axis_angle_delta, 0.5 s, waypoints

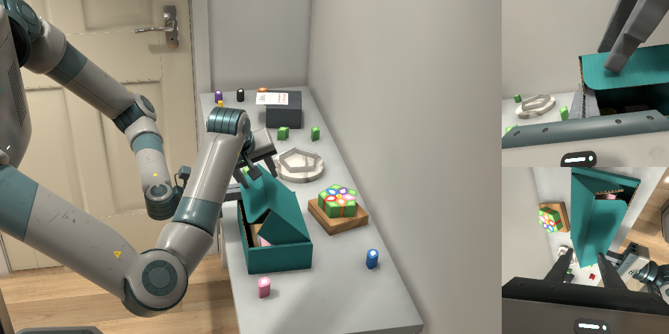R 622 71 955, 26 51 -82, -93 -10 -35, 59. L 645 125 885, 99 13 4, 13 -99 2, 2. Base. Camera 561 -1092 1777, 3 83 -56, 100 -4 0

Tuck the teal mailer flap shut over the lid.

right position: 0.6 0.0 -0.9; rotation: -0.62 0.78 0.04 0.9; gripper: 6.0
left position: 0.0 0.0 0.1; rotation: 0.16 0.93 0.34 0.3; gripper: 0.0
base: 0.0 0.0 0.0
